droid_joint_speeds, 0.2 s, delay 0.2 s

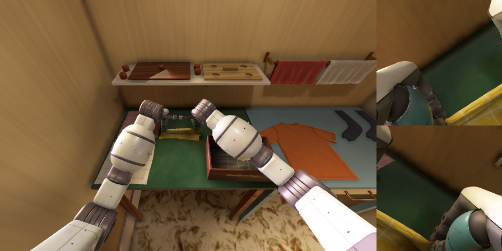R joints 61 24 -49 97 17 -80 48, 778 -47 62, 1 0 -100, 100 0 1, 0, tips 21 46 154, 31 61 155, 6 60 154. L joints 46 13 -20 98 8 -82 21, 781 136 61, 1 1 -100, -100 0 -1, 0, tips 20 -42 154, 26 -60 154, 6 -60 153. Torso joints 495. Base. Head 0 46. Camera 187 0 683, 70 0 -72, 0 -100 0

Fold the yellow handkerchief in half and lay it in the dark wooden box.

[-0.05, 0.00, -0.01, -0.02, -0.03, 0.06, 0.01, 1.00, 0.000, 0.000, 0.000, 0.000, 0.000, 0.000, 0.000, 0.000, 0.000, -0.04, 0.00, -0.01, -0.02, -0.02, 0.06, 0.01, 1.00, 0.000, 0.000, 0.000, 0.000, 0.000, 0.000, 0.000, 0.000, 0.000, 0.000, 0.000, 0.000, 0.00, 0.00, 0.00]
